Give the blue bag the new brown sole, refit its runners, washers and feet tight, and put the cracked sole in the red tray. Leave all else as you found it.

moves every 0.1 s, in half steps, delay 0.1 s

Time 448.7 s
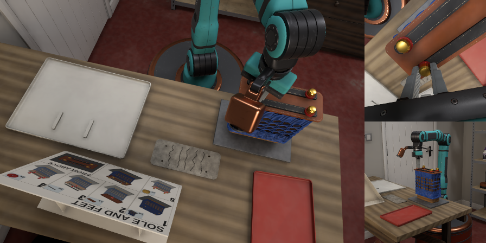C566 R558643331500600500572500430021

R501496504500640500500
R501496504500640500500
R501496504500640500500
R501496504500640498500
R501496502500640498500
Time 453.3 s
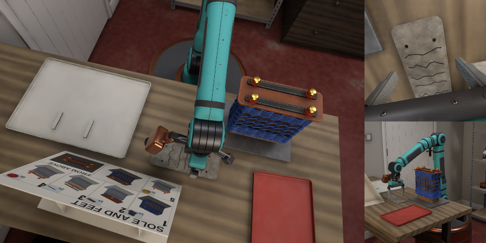C566 R523699303500600500476500403110

R502514500
R502530500
R501540502
R500536502
R500522502
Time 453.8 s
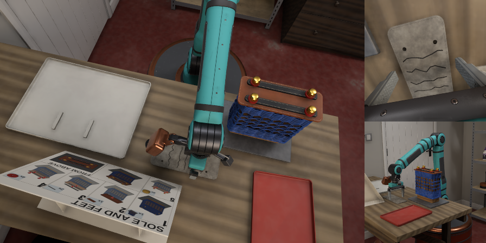C566 R523704303500600500476500403110

R500510502
hold
hold
hold
R500498502500500500460
R500498502500500500460
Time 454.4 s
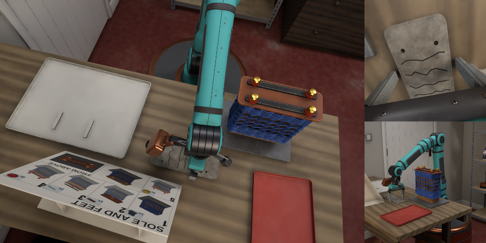C566 R523706303500600500476500403110

R500498502500500500460
R502498500500500500490
R502498500500500500490
R502498500500500500490
R500498502
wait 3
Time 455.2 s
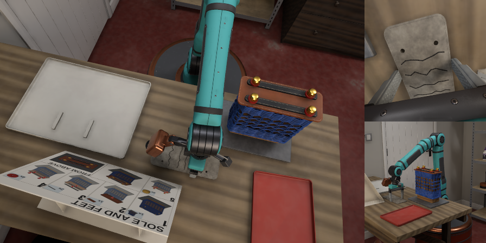C566 R523706303500600500476500403095

hold
R502470500
R509442496
R526414486
R548406473
R572414460
R589428450500494498500
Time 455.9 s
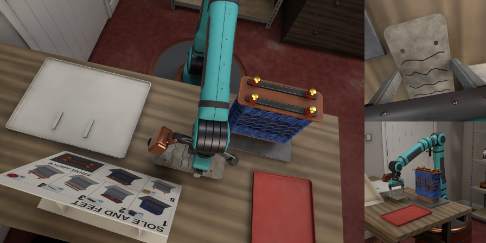C566 R527695301500600500476500403095

R601446443500472498500
R606460438500448498500
R611472437498426500500
R611478435499416498500
R613486436499412498500
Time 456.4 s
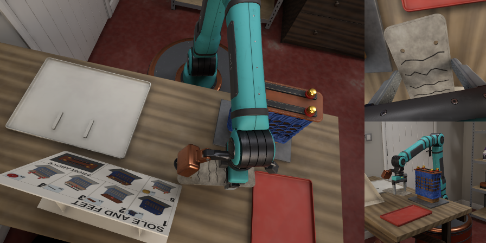C566 R548684289499600500501500400095

R613490436500412498500
R613494436500412500500
R613498436498412500500
R611508435499412498500
R607522436499414498500
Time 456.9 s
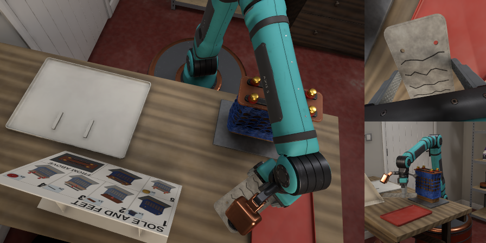C566 R572682275499600501562501421095

R595546443499414498500
R578566454499418498500
R551572471499432498500
R526566486499450498500
R507544496498470500500
